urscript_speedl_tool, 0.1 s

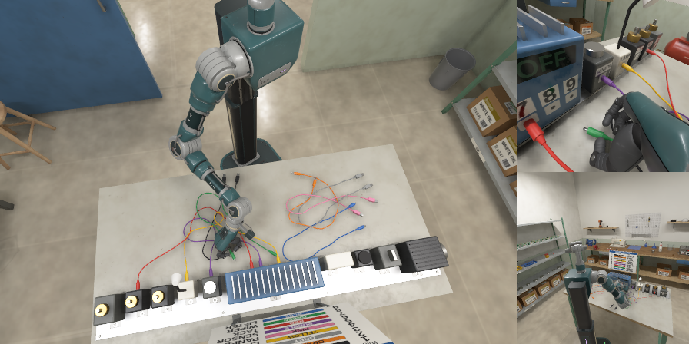R -96 1123 119, 22 91 -35, -84 0 -54, 11, tips 18 28 107, 18 63 108, 6 44 65, -10 42 58, -22 41 53. Base. Camera 1142, 1 92 39, 100 -1 0

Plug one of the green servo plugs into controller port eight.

speedl(in_tool([-0.006, 0.001, -0.006, 0.00, 0.00, 0.00]), a=5)
rq_move(223)
set_thumb([0.000, 0.000, 0.000])
set_index([0.000, 0.000, 0.000])
set_middle([0.000, 0.003, 0.017])
set_ring([0.000, 0.000, 0.000])
set_little([-0.001, -0.003, 0.014])
set_base([0.000, 0.000, 0.00])
